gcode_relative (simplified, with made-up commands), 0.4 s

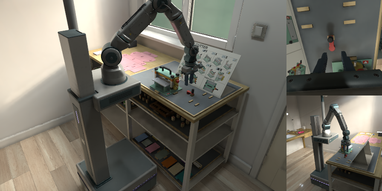R 489 -231 100, 0 -4 -100, -100 2 0, 36. Base. Camera -490 -985 738, 53 67 -52, 78 -63 -2

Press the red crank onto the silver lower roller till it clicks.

G91 G1 X5.4 Y-0.2 Z-11.9 A-5.6 B0.1 C0.2 S38.5
